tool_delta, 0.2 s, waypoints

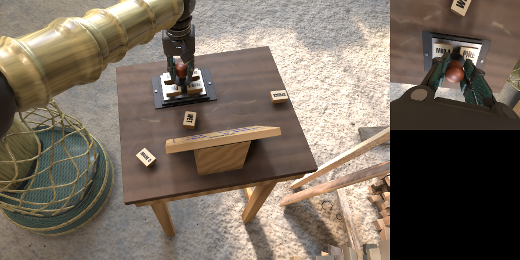R -47 668 575, 0 100 -1, -100 0 -1, 34. Base. Camera 753, -1 87 49, 100 1 0

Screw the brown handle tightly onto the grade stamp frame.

R497499502499499554490 B500500500
